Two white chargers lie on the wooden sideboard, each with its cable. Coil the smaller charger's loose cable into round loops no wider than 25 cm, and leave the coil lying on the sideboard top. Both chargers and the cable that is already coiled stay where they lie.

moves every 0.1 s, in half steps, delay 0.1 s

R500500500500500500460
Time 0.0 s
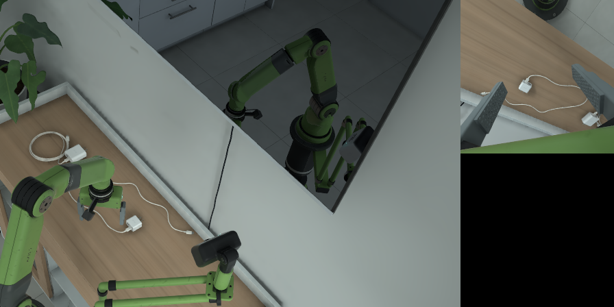C550 R466855471500600500400500505104

R506502502498496499460
R515508506500490497460
R529516514499478492460
R546522521497466488460
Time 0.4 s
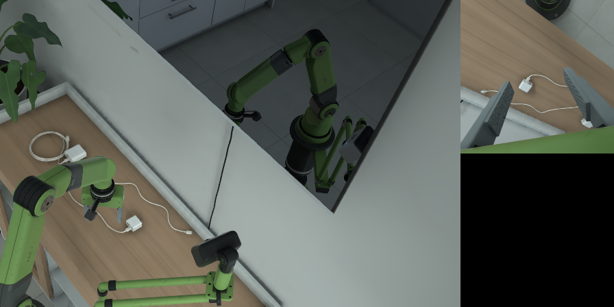C550 R468856472501600500400501500071

R563530529495454484460
R580540536491442479472
R591546542488434476500
R597546544483430475500
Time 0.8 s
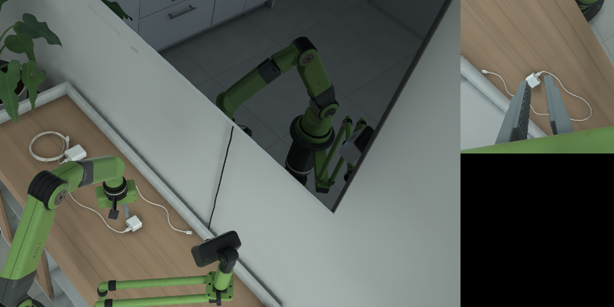C550 R481863479514599497407513465022

R600546546482430474500
R602546547477430474500
R600546546473430476500
R599546545470432476500
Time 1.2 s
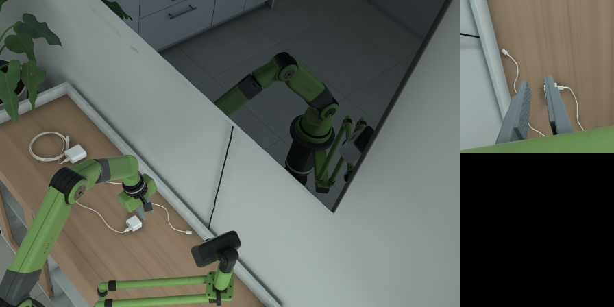C550 R501873488533594495438517424022

R592550540471440479500
R587556536473448480500
R572560527477460484500
R559566518484470488500
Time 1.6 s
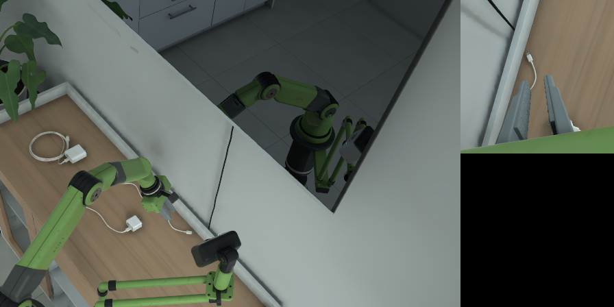C550 R520884496548587492475506403022

R542564511490482493500
R529560504495492496500
R517546500
R510530500
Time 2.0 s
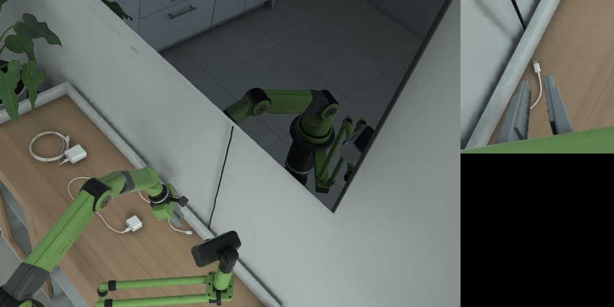C550 R527896498552585492486500401022

R506516502
hold
hold
hold
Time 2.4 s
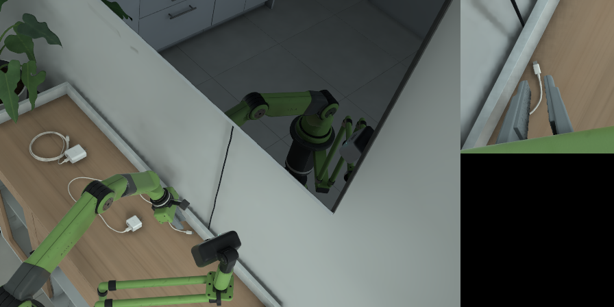C550 R528899498552585492485500401022

R501510498
R504522498
R504536498500504500500
R506542499
R506540499500504500500
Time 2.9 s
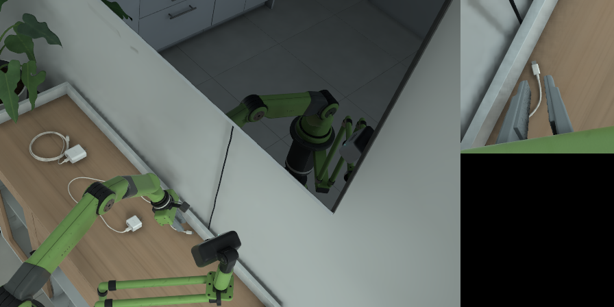C550 R529903497552585492485500401022

R507532498
R506522499
R504512501
R504512501
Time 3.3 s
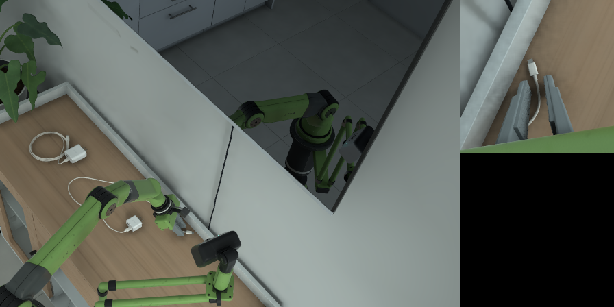C550 R530909497552585491483500401021

hold
hold
R504510501500500500490
R504508501500500500490
R506508499500500500490
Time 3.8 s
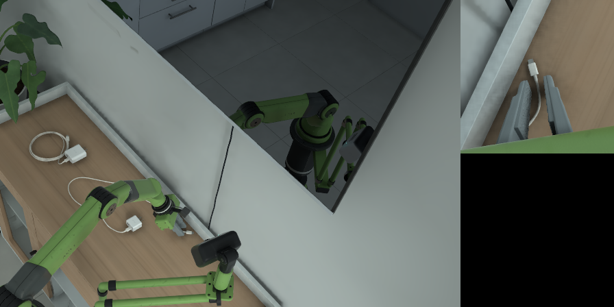C550 R530909497552585491483500401019

R502506497500500500484
hold
R501500498
R498494499500498500500
